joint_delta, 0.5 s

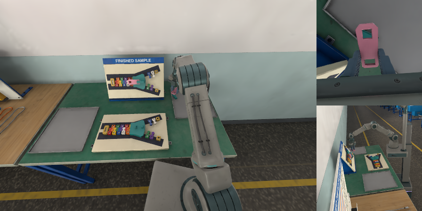R joints -25 49 -17 69 14 63 35, 673 179 86, 1 0 -100, -46 -89 -1, 34. Torso joints 509. Base. Head 12 49. Camera 0 167 668, 65 14 -75, 21 -98 0

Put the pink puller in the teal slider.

R441349607745401394192490 B500500500
